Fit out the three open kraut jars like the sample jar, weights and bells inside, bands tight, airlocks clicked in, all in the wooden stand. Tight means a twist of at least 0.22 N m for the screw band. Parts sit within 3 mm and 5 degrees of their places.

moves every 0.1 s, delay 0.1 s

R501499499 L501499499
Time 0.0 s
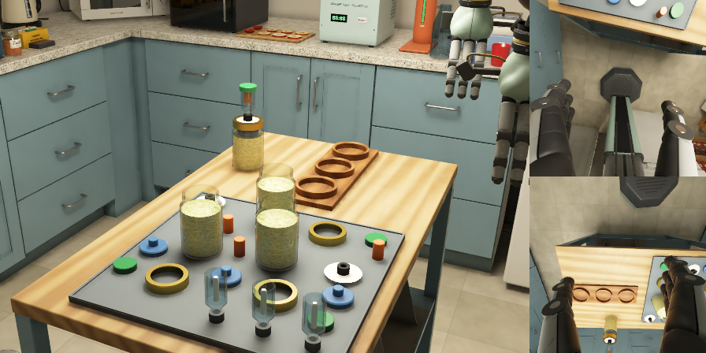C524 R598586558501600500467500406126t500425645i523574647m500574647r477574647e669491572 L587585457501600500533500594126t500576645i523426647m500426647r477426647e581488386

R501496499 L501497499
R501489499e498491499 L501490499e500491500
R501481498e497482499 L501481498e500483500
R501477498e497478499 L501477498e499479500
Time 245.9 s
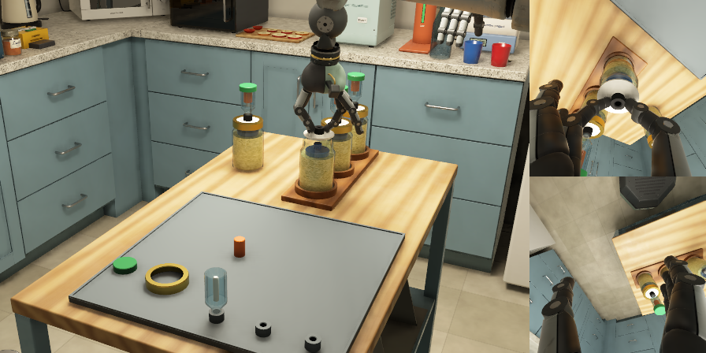C524 R616575621501600499432500426126t500425645i523574647m500574647r477574647e687480606 L530616574499599513400500492018t500519645i523417643m500484646r477418643e527523494

hold
L499499498
hold
L499499498
hold
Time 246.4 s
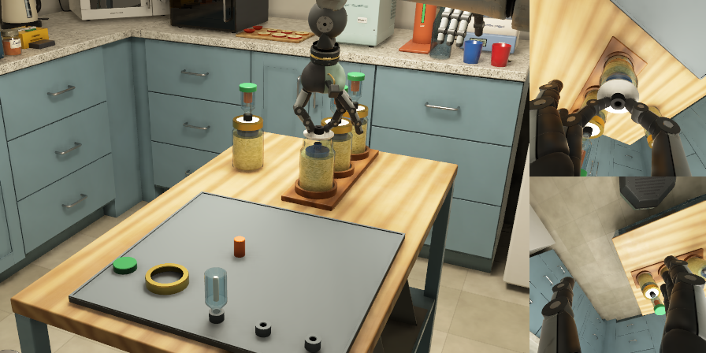C524 R616575621500600499432500426126t500425645i523574647m500574647r477574647e687480606 L529616574499599513400500492018t500519645i523417643m500484646r477418643e527523494

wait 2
L500502498
L500505498
L500507498499500499500
L501507498t500496499m500506498
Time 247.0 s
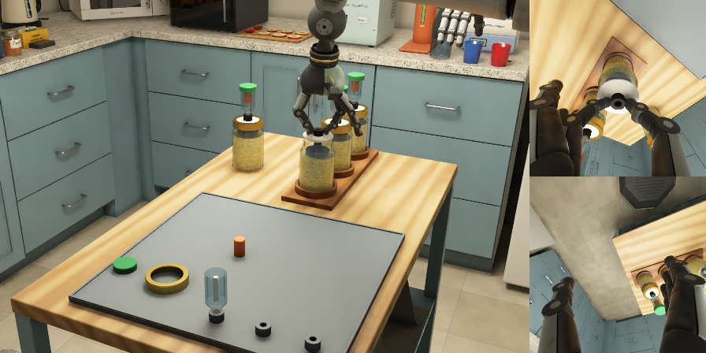C524 R616575621500600499432500426126t500425645i523574647m500574647r477574647e687480606 L529617574499599513400500492018t500519645i523417643m500484646r477418643e527524494

L501505498500500500500t500499500m500502500
L500503498t500501500m500499500
hold
Lt500501500m500499500
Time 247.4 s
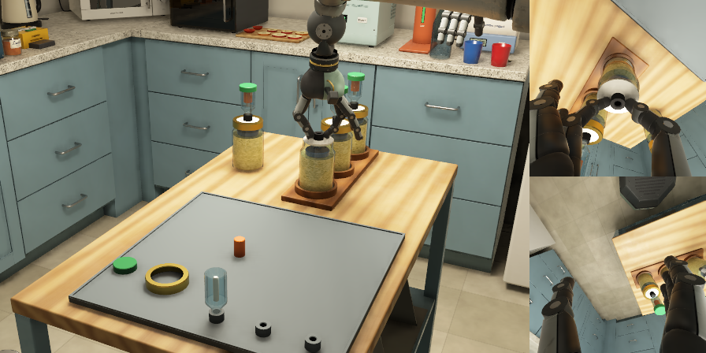C524 R616575621500600499432500426126t500425645i523574647m500574647r477574647e687480606 L529619574500599513400501492019t500519645i523417643m500482647r477418643e527525494

Lt500502500
Lt500504500m500497500
Lt500507500i500494496m500494500r500493496
Lt500507501i500488493m500493500r500487492
Lt500507501i500487492m500494500r500485490
Li500489492m500495500r500488491
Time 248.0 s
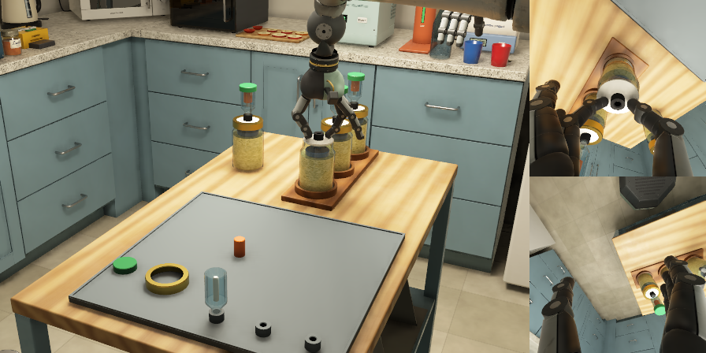C524 R616575621500600499432500426126t500425645i523574647m500574647r477574647e687480606 L529619574500599513400501492028t500524644i523412639m500478646r477412639e527525494

L500498498t500505500i500492493m500498500
L500496498t500502500i500493494m500501500r500494496
L500492499t500496499i500497498m500505499r500498499
L500490499t500492499i500504503m500509498r500503503
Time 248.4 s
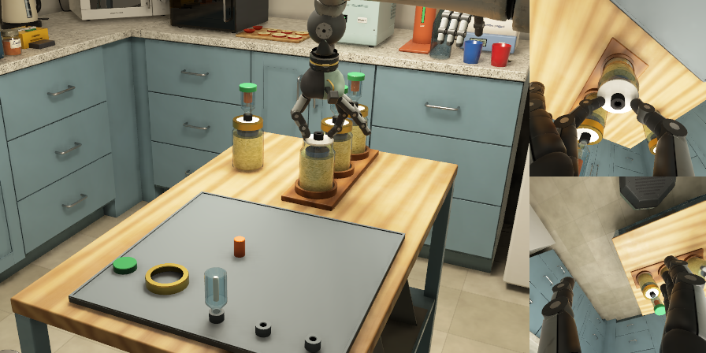C524 R616575621501600499432500426126t500425645i523574647m500574647r477574647e687480606 L529619574500599512400501492036t500528645i523400631m500474647r477399630e527525494

L500491499t500499500i500499500m500501500r500499500
L501493498t500500501m500501500r500499499
Lm500497501r500498498
Lr500499499
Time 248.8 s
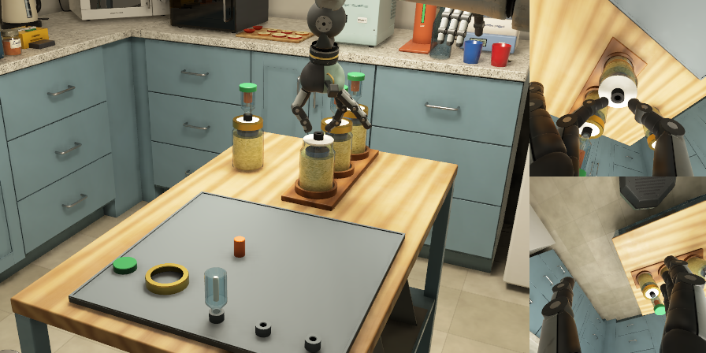C524 R616575621500600499432500426126t500425645i523574647m500574647r477574647e687480606 L529616574500599513400501492028t500524644i523399630m500479646r477398630e527523494

Lr500497497
hold
Lt500501500m500499500
Lt500509503i500504504m500491503r500501500
Lt500526505i500514510m500479504r500510507
Lt500541502i500519513m500465503r500519512
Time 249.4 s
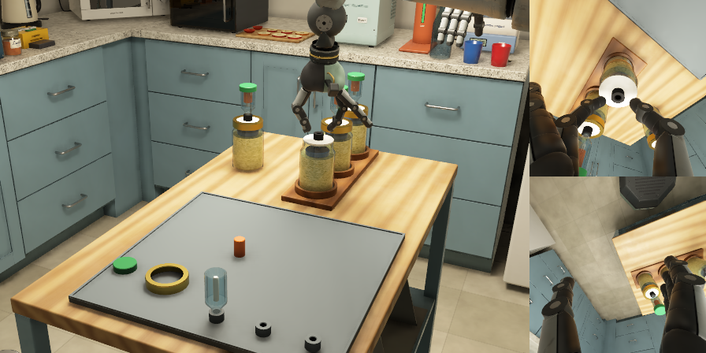C524 R616575621500600499432500426126t500425645i523574647m500574647r477574647e687480606 L529615574500599513400501492039t500529647i523399631m500472648r477402633e527523494

Lt500541497i500518511m500465499r500516509
Lt500529495i500517508r500509504
Lt500514496i500511505m500486496r500503500
Lt500507498m500490498r500501500
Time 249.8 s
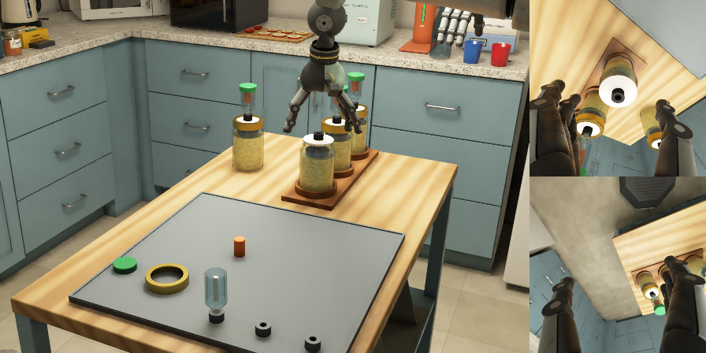C524 R616575621500600499432500426126t500425645i523574647m500574647r477574647e687480606 L529615574500599513400501492117t500571647i523422645m500435649r477425648e527523494

Lm500492498r500499498
L499498498500499500500t500501499i500504501m500501499r500501498
L497496494500497500500t500496499i500507500m500507499r500503497
L493493488500495500500t500492499i500510500m500510500r500507497
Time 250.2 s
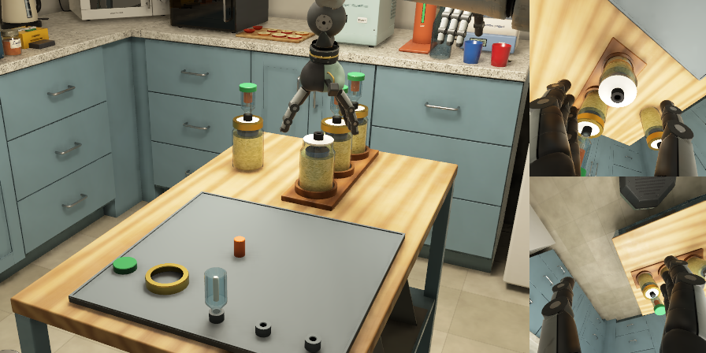C524 R616575621500600499432500426126t500425645i523574647m500574647r477574647e687480606 L529615574500599512400501491125t500573646i523428647m500430647r477430650e527523494

L487492480500492500500t500490500i500510500m500510500r500507498e493489487
L481493472499488500500t500490500i500510500m500510500r500507499e490486480
L475493462499484500500t500492500i500510500m500510500r500508500e486491471
L471494457499481499500t500493499i500505500m500504500r500510499e486490467
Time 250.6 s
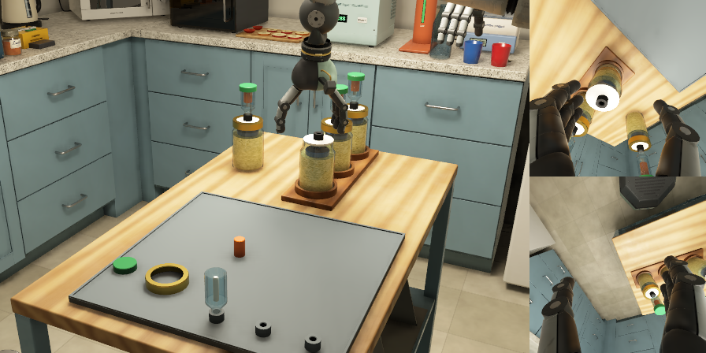C524 R616575621500600499432500426126t500425645i523574647m500574647r477574647e687480606 L522612565498599511403500477102t500562646i523441647m500443647r477440647e523519487

L467495453499480499500t500494499i500505500m500504500r500504499e487490465
L467495453498480499500t500494500i500504500m500502500r500504500e488496464
L467497453498480499500t500502500i500503500m500503500r500501500e490500466
L467498454499479499500t500498500i500504500m500504500r500504500e492499466
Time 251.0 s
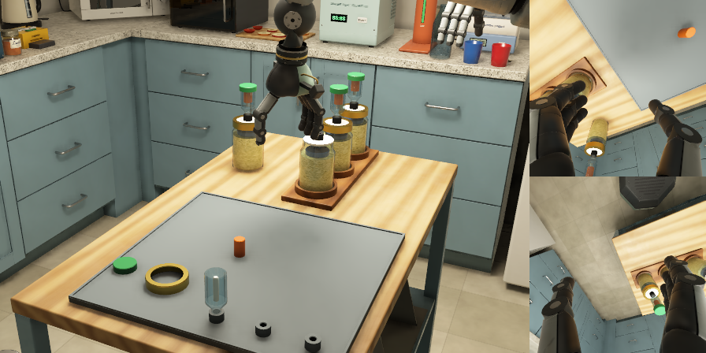C524 R616575621501600499432500426126t500425645i523574647m500574647r477574647e687480606 L508610545496600508414501449090t500556645i523447647m500447647r477447647e517515471

L466498453499479499500t500500499i500501500m500501500r500501500e495493469
L466498454498480499500t500499500r500501500e497494472
L466499454498480499500t500498500m500498500r500499500e497501472
L466500454499479499500e498503473
